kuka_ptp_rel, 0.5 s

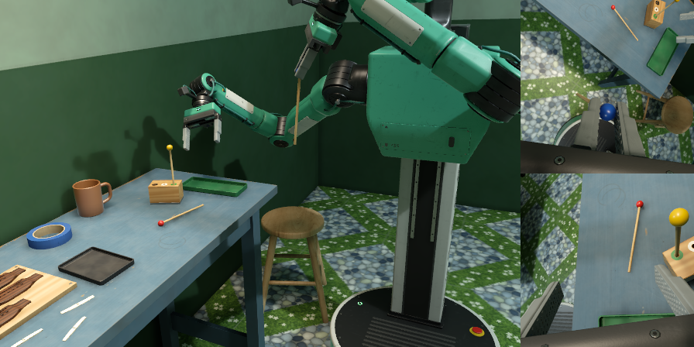R joints -41 42 80 113 -81 96 -20, 276 -642 189, 63 31 -72, 15 -95 -28, 101. L joints 98 -10 -56 85 -88 94 36, 424 -251 438, -1 -49 -87, -88 -41 24, 16. Torso joints 592. Camera 1425 141 583, -84 -42 -34, -44 90 -4

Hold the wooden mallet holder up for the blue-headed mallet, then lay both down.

R: PTP_REL {A1 5.73, A2 0.32, A3 -6.30, A4 -18.69, A5 -1.45, A6 -4.17, A7 -31.96}
R: GRIP(108.6)
L: PTP_REL {A1 1.84, A2 0.26, A3 0.01, A4 -3.25, A5 4.72, A6 0.61, A7 2.07}
L: GRIP(0.0)
SET_torso({t1 -1.7})
